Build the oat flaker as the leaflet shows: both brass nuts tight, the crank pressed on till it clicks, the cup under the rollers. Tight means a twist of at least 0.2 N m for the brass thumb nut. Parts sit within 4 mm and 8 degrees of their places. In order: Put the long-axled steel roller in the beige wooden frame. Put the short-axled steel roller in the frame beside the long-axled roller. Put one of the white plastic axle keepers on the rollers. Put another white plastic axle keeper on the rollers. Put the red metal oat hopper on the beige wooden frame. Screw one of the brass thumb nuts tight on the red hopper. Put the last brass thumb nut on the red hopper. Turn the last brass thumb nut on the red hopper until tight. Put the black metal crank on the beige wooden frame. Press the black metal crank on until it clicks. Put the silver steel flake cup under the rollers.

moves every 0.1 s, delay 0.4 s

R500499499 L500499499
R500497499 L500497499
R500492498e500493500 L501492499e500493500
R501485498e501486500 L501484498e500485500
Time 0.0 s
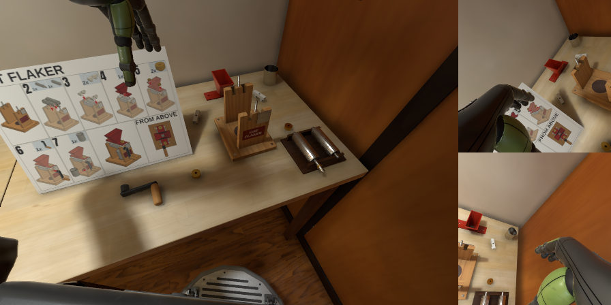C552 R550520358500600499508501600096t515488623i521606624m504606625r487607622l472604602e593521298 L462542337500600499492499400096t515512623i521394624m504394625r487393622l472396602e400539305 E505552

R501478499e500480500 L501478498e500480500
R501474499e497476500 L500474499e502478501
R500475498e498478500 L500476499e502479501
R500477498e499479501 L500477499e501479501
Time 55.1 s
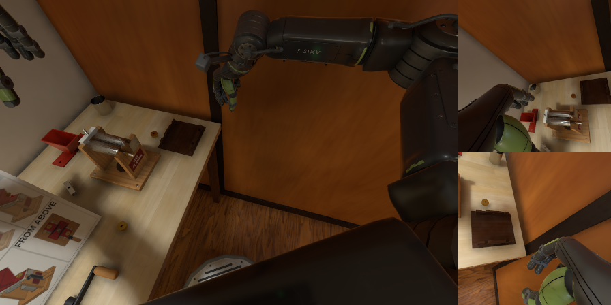C555 R499598365510598485448518584028t515525624i524568625m507569625r490540566l479539559e580541328 L426541316500600499530499404096t515512623i521394624m504394625r487393622l472396602e380537263 E483555

hold
hold
hold
E505500
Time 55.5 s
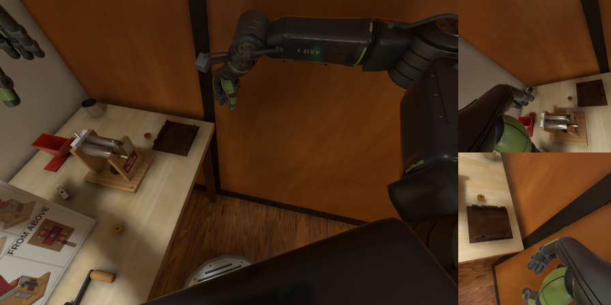C555 R499598365510598485448518584028t515525624i524568625m507569625r490540566l479539559e581541328 L426541316500600499530499404096t515512623i521394624m504394625r487393622l472396602e381537263 E483555

R500499499 E526498
E558496
E590494
E613492
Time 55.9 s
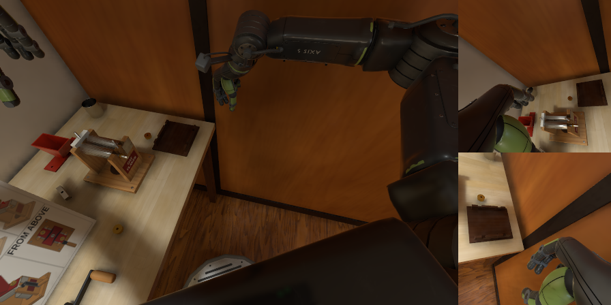C555 R499598365510598485449518584028t515525624i524568625m507569625r490540566l479539559e581541328 L427541316500600499529499404096t515512623i521394624m504394625r487393622l472396602e380537263 E483555

E619492
E607492
E578494
hold
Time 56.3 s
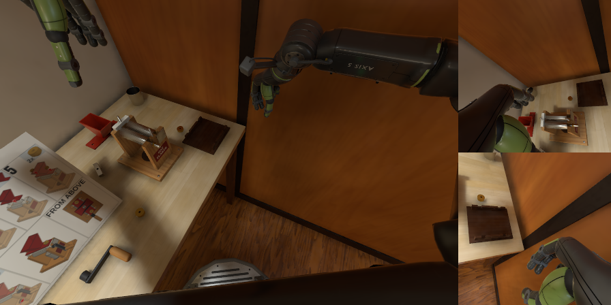C554 R541598359505598483478518596028t515525624i524568625m507569625r490540566l479539559e606541297 L456541335500600499497499400096t515512623i521394624m504394625r487393622l472396602e396538299 E502554

hold
hold
hold
hold
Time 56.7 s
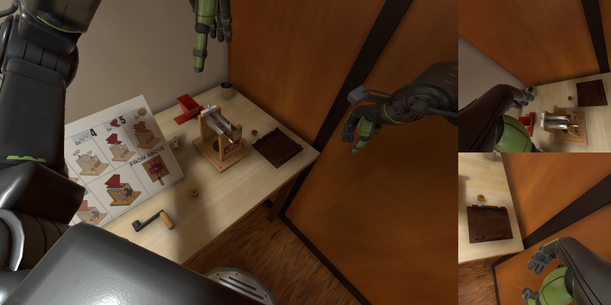C552 R585599334498598482515518597028t515525624i524568625m507569625r490540566l479539559e623542253 L498541343500600499460499408096t515512623i521394624m504394625r487393622l472396602e428538334 E524552

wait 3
Li501500500r500507501l500501500
Li502500500m501500500r500533498l502518507
Lm502500500r502562474l505549500
Li502500500r502556453l507563475
Lr503532451l505546453
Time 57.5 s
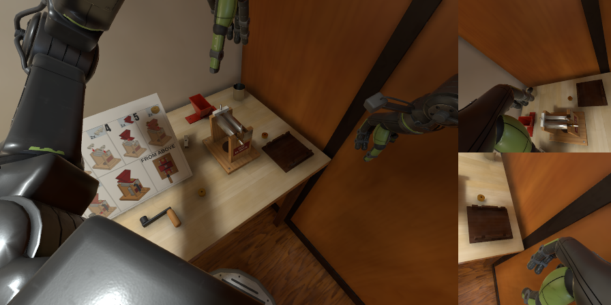C552 R587599332497598482518518597028t515525624i524568625m507569625r490540566l479539559e623542250 L500541343500600499458499409096t515512623i521394624m504394625r487394622l472396602e430538335 E525552

Lr502508471l503518460
Ll500501479
Lr500500498l501500496
L500504502499498500500t500490501i500514501m500511500r500499496l501499497
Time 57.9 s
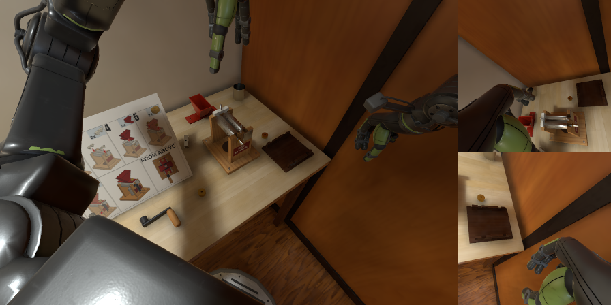C552 R587599332497598482518518597028t515525624i524568625m507569625r490540566l479539559e623542250 L500541343500600499458499409096t515512623i524395624m506394625r490459580l478461582e430538335 E525552

L500512510497495500500t500488501i500515501m500512500e492501498
L500522519495492499500t500487501i500513500m500512500l500499498e487501496
L500531526494488499500t500488500i500511500m500512500e485500495
L500538531493486498500t500487500i500512500m500512500e488503496
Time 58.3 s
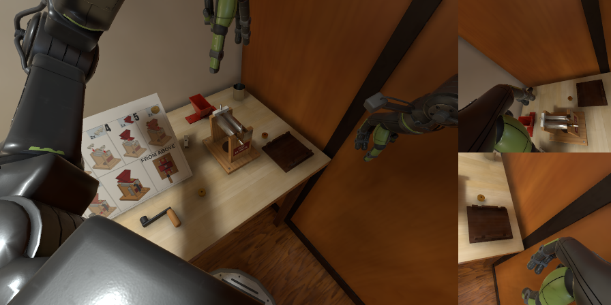C552 R587599332497598482518518597028t515525624i524568625m507569625r490540566l479539559e623542250 L500542344500600499459499409096t515510624i524398625m506396625r490460569l479462562e430539335 E525552

L500539533492485498500t500488500i500512500m500512500e496511500
L499537533492484499500t500488500i500512500m500512500e503516503
L497533530493483500500t500489500i500505500m500512500e508513504
L494525527493483501500t500490500i500505500m500507500
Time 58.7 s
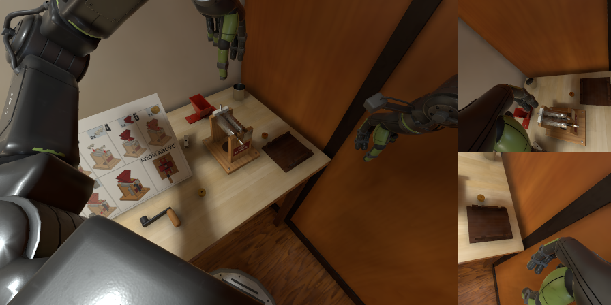C552 R587599332497598482518518597028t515525624i524568625m507569625r490540566l479539559e623542250 L501555355502599489474490404064t515494624i524416626m506413625r490460566l479461560e425539333 E525552

L491516524494483502500t500498500i500504500m500505500
L489510520494483503500t500497500m500503500
L488505518494484504500t500497499m500503499
L487503517495484505500t501485497i499507499m500507498r500500497l500500498e510490502
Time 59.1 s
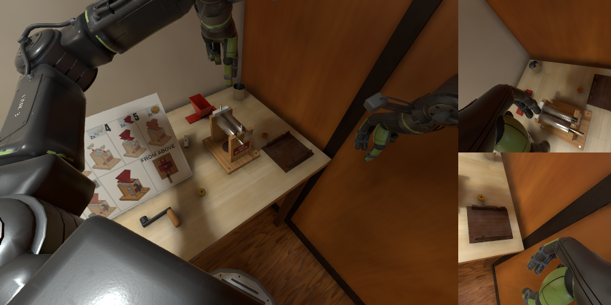C552 R587599332497598482518518597028t515525624i524568625m507569625r490540566l479539559e623542250 L499570368506597478499478402039t515480624i524426626m506427625r490460566l479461560e427544334 E525552

L486501515495483505500t500497500i500502500m500502500r500500499l500500499e509484501
L484502514496483505500t500502501i500499500m501499501l501500500e507484500
L484505513496483505500r500500501l500500501e508485500
L483508512497483505500r500500501e507489500
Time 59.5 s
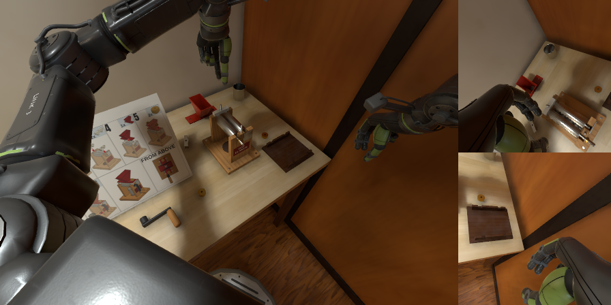C552 R587599332497598482518518597028t515525624i524568625m507569625r490540566l479539559e623542250 L494573376507595470524469408029t515475624i524431625m506431625r490460566l479461559e431543336 E525552

L483511510497483506500i500499500m500499500e509492501
L483515508498483506500e507498501
L483519506499483506500e506503502
L482523504499483507500e506505502
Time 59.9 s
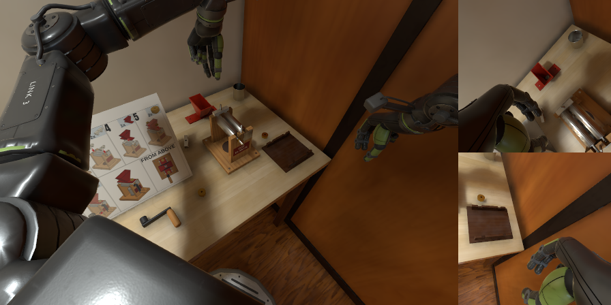C552 R587599332497598482518518597028t515525624i524568625m507569625r490540566l479539559e623542250 L487576383509594466549466420031t515476625i524430625m507430625r490460566l479461559e433537336 E525552

L482525504500483507500e507502502
L482526503500483506500
L482525503500483506500
L482526503500483507500
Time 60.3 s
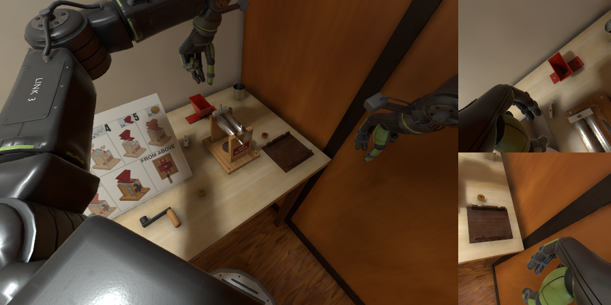C552 R587599332497598482518518597028t515525624i524568625m507569625r490540566l479539559e623542250 L480585386509593465571470437032t515476625i524430625m507430625r490460566l478461560e435537336 E525552

L482526503500483507500
L482526503500483507500
L482526503500483507500
L483526502500483507500
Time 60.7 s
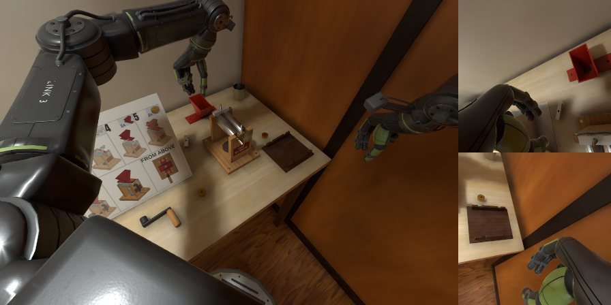C552 R587599332497598482518518597028t515525624i524568625m507569625r490540566l479539559e623542250 L472597388508594467588477458032t515476625i524430625m507430625r490460566l478461560e437541337 E525552

L482526502500483506500
L482526503500483506500
L482525503500483507500
L485526502500485507500
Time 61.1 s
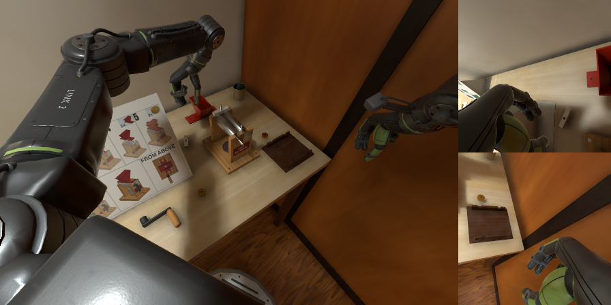C552 R587599332497598482518518597028t515525624i524568625m507569625r490540566l479539559e623542250 L464609390507594468598487483032t515476625i524430625m507430625r490460566l478461560e442548338 E525552

L489527501501489505500
L492527499501492503500
L494525497500495502500e543525491
L498522495e537522490
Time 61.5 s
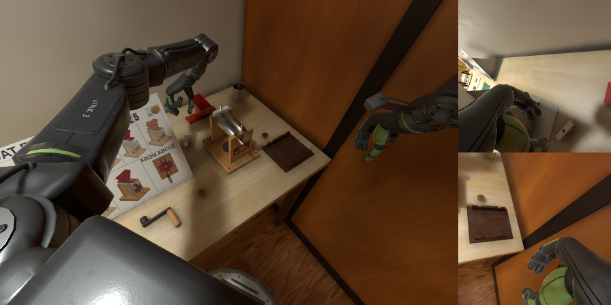C552 R587599332497598482518518597028t515525624i524568625m507569625r490540566l479539559e623542250 L457621391506595469600497508032t515476625i524430625m507430625r490460566l478461560e451557339 E525552

L500511496e518513493
L499504495e505504497
Le501500498
hold
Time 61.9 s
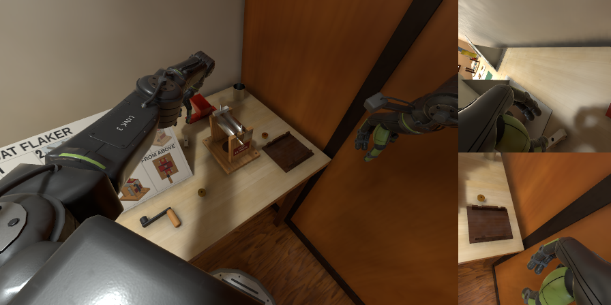C552 R587599332497598482518518597028t515525624i524568625m507569625r490540566l479539559e623542249 L455633391505595469599500516032t515476625i524430625m507430625r490460566l478461560e466567336 E525552

L499499497
L501504494e481497503
L502510488501499500500
L502514483
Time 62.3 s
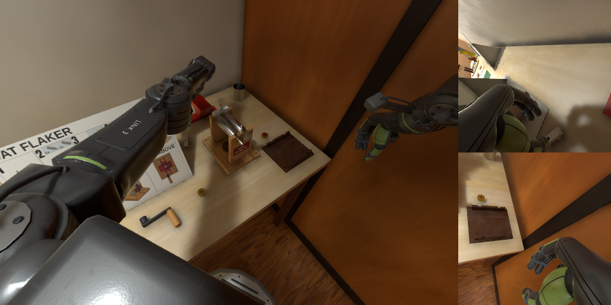C552 R587599332497598482518518597028t515525624i524568625m507569625r490540566l479539559e623542250 L454634391505595469599500516032t515476625i524430625m507430625r490460566l478461560e467568335 E525552

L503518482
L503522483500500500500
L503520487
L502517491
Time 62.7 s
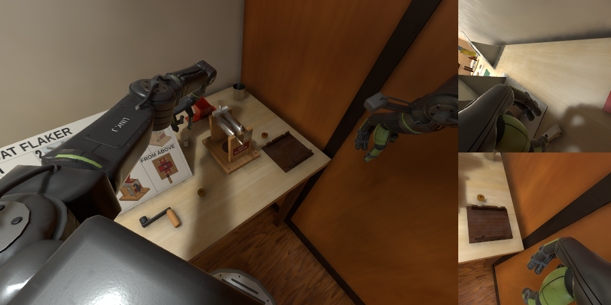C552 R587599332497598482518518597028t515525624i524568625m507569625r490540566l479539559e623542250 L456639387505595470599500516032t515476625i524430625m507430625r490460566l478461560e455567337 E525552

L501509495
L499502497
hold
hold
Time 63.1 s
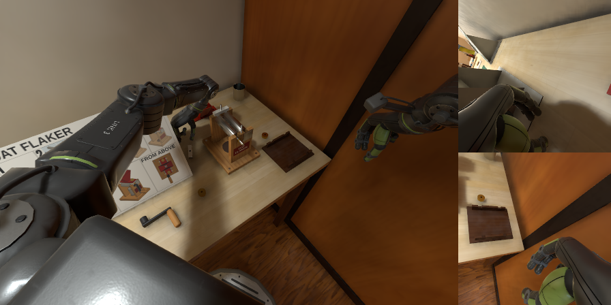C552 R587599332497598482518518597028t515525624i524568625m507569625r490540566l479539559e623542250 L457648383505595470599500516032t515476625i524430625m507430625r490460566l478461560e452571336 E525552

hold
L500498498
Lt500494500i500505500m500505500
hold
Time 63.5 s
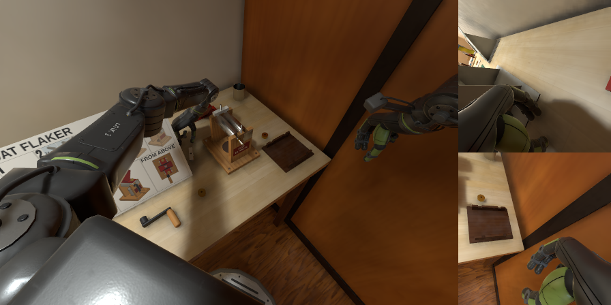C552 R587599332497598482518518597028t515525624i524568625m507569625r490540566l479539559e623542250 L457649382505595470599500516032t515476625i524430625m507430625r490460566l478461560e452571336 E525552

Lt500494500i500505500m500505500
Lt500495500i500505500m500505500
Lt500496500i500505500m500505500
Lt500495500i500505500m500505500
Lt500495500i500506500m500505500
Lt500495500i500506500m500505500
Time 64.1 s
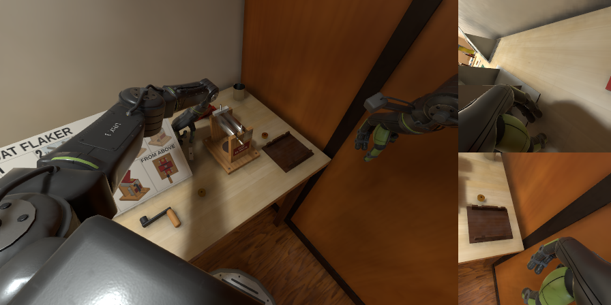C552 R587599332497598482518518597028t515525624i524568625m507569625r490540566l479539559e623542250 L457649382505595470599500516021t515470625i524435625m506435625r490460566l478461560e452571336 E525552

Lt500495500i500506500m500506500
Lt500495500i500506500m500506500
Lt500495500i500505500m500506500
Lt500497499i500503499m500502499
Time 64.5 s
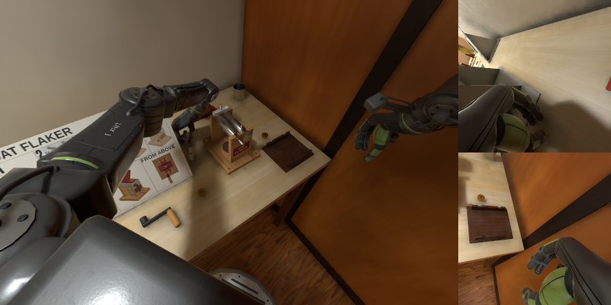C552 R587599332497598482518518597028t515525624i524568625m507569625r490540566l479539559e623542250 L457649382505595470599500516009t515465625i524442626m507441626r490460566l478461560e452571336 E525552

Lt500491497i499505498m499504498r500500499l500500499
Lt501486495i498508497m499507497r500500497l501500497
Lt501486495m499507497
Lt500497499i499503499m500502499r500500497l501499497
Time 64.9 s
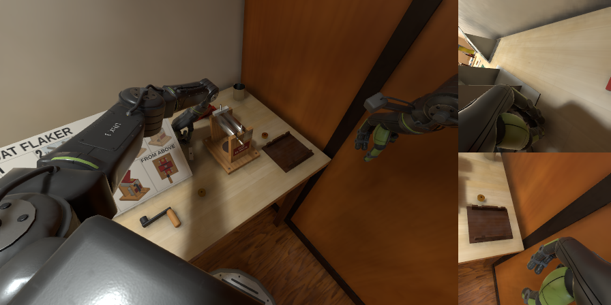C552 R587599332497598482518518597028t515525624i524568625m507569625r490540566l479539559e623542250 L457649382505595470599500516000t516459625i524448626m507448626r490460566l478461560e452571336 E525552

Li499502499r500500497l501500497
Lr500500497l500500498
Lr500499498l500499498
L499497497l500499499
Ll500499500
